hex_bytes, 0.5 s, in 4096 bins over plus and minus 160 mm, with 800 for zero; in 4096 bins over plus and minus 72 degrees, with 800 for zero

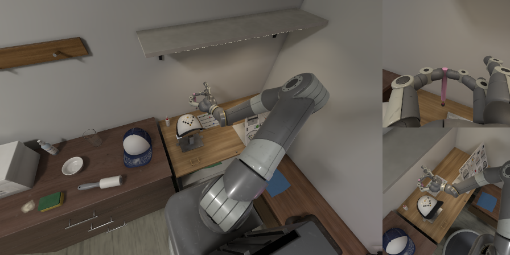R 23 655 759, -58 10 81, 80 -10 59, 3, tips 0 -17 158, 30 94 176, 0 9 161, -30 95 177. Camera 1710, 0 80 60, 100 0 0

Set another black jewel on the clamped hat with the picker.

B6B2486C9A12778666FFF800800800800800800800800800800800800
